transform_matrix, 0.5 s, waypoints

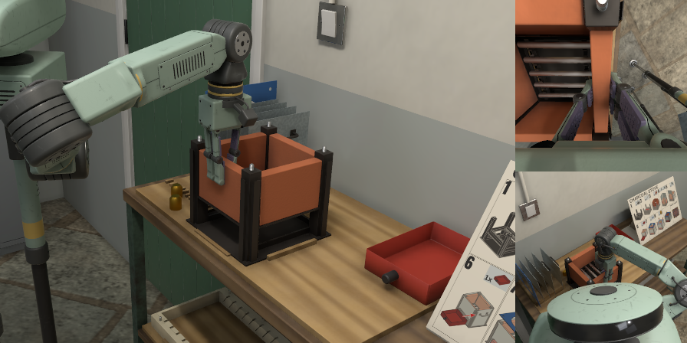R 549 -43 161, 0 0 -100, -81 -59 0, 22. Base. Camera 584 -1082 600, 3 92 -39, 100 -1 4
matrix: 0.588 -0.809 -0.004 0.549 -0.809 -0.588 -0.002 -0.043 -0.001 0.004 -1.000 0.161; gripper: 0.022
base: 0.000 0.000 0.000

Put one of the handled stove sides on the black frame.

matrix: 0.589 -0.808 -0.003 0.549 -0.808 -0.589 -0.001 -0.043 -0.001 0.003 -1.000 0.161; gripper: 0.032
